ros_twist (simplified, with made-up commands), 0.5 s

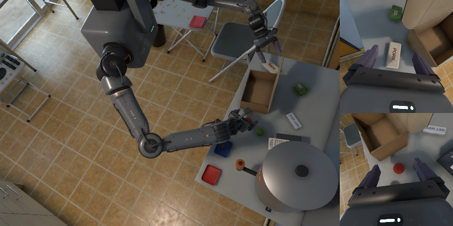R 577 -161 99, 32 63 -70, 89 -45 0, 94. L 650 233 99, 52 -48 -71, -67 -74 0, 94. Base. Camera 576 -670 1217, -31 36 -88, 94 28 -22

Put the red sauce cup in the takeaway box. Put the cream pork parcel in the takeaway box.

right_twist: {linear: {x: -0.001, y: 0.001, z: -0.038}, angular: {x: 0.00, y: 0.00, z: 0.00}}
right_gripper: {position: 0.094}
left_twist: {linear: {x: -0.001, y: 0.000, z: -0.037}, angular: {x: 0.00, y: 0.00, z: 0.00}}
left_gripper: {position: 0.094}
cmd_vel: {linear: {x: 0.000, y: 0.000}, angular: {z: 0.000}}
